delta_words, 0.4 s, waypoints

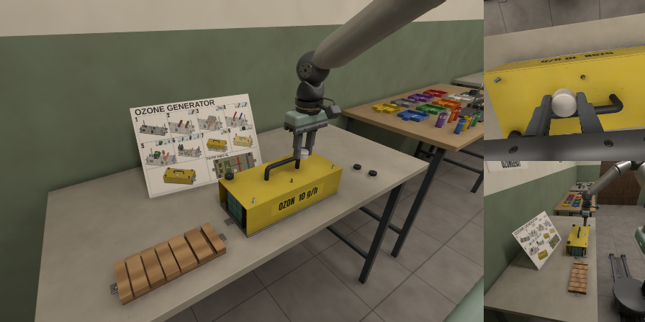R 166 325 600, 1 100 0, -87 1 -49, 31. Base. Camera 511, -1 51 86, 100 1 0

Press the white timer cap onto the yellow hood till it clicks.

R left 27 down 8 near 21 ccw 2 close 30 B500500500
